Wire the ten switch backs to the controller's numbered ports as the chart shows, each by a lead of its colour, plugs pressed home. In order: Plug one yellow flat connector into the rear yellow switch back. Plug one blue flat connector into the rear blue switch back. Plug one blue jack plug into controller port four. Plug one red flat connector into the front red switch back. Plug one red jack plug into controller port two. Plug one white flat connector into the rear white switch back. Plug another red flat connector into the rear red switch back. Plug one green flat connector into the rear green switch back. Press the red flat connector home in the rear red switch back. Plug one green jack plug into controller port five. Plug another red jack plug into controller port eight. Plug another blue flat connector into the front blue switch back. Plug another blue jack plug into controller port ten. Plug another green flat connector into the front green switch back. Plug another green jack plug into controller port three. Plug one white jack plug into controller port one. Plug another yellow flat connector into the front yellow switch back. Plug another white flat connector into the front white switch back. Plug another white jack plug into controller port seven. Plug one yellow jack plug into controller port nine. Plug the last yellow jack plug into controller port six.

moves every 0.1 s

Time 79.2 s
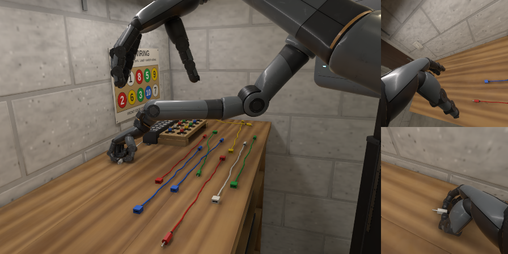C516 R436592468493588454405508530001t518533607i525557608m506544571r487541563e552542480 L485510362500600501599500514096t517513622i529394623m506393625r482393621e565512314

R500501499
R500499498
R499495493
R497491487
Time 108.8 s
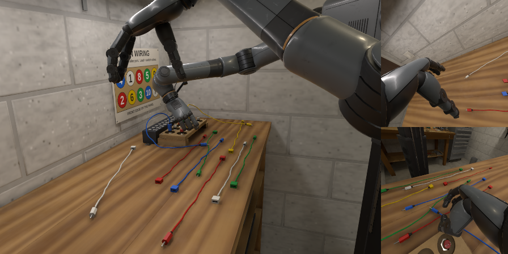C516 R500576509538589526533513406008t517529608i525563609m506544575r487540567e555511525 L479510378500600500600500503096t517513622i529394623m506393625r482393621e554512322

R505525502498496498500e494505492
R504518501
R503512501500499500500
hold
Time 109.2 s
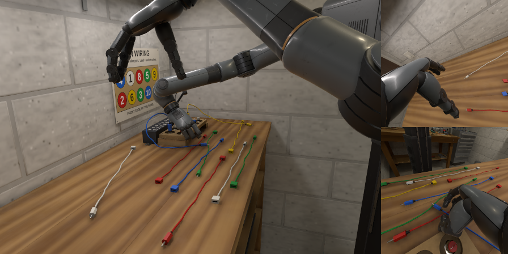C516 R502585509539588526537510408008t517529608i525563609m506544575r487540567e553513522 L479510378500600500600500503096t517513622i529394623m506393625r482393621e554512322

R500501500
R500501500
Rt499500500
hold
R503502499500502500500
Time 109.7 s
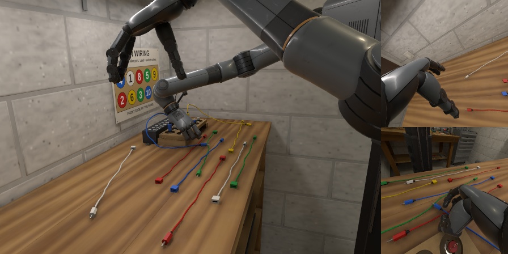C516 R502585509539588526537511408008t518529607i525563609m506544575r487540567e553513522 L480510378500600500600500503096t517513622i529394623m506393625r482393621e554512322

R506505498500504500500
R510509496500507500500t499501500
R513511495500509500500
R513511495499508500500
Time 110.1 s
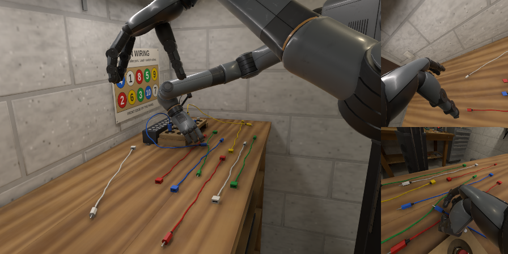C516 R505588508541588523530511405008t517529607i525564609m506544575r487540567e558515526 L479510378500600501600500503096t517513622i529394623m506393625r482393621e554512322

R511511496499507500500
R506511497t501500500
R502509498500502500500
R500507499
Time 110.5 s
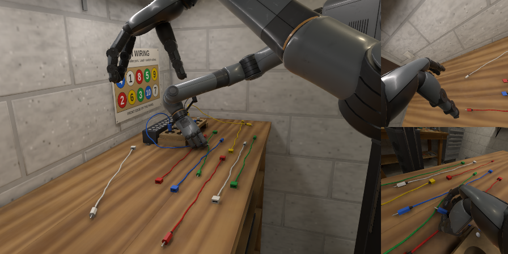C516 R509592506542588519522511403008t517529607i525564609m506544575r487540567e561517527 L480510378500600500600500503096t517513622i529394623m506393625r482393621e554512322

R500505500
hold
hold
hold
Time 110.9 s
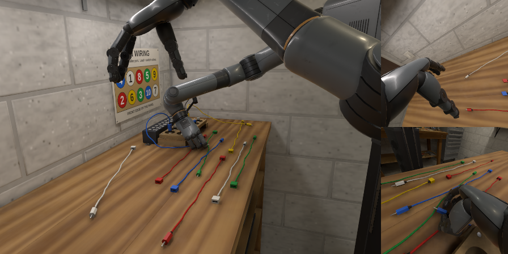C516 R509593506542589519521510403008t518529607i525563609m506544575r487540566e561517527 L480510378500600501600500503096t517513622i529394623m506393625r482393621e554512322

Rt500502500i500497500
Rt499504500i499495500
Ri499495500
Ri500495500
